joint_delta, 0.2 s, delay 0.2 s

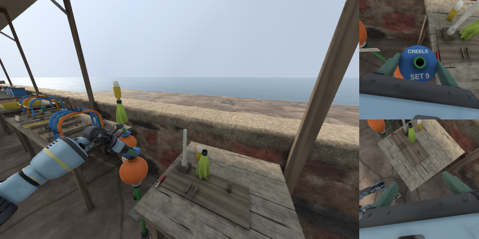R joints 13 134 33 90 -30 67 -42, 524 -290 492, 36 46 -81, 86 -50 10, 110. L joints 66 65 -20 86 -101 66 -14, 612 506 197, 64 -22 -74, -32 -95 1, 86. Torso joints 380. Base. Head 24 20. Camera 209 38 584, 86 38 -34, 41 -91 0

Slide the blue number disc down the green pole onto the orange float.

L461495499496497460489490 B500500500
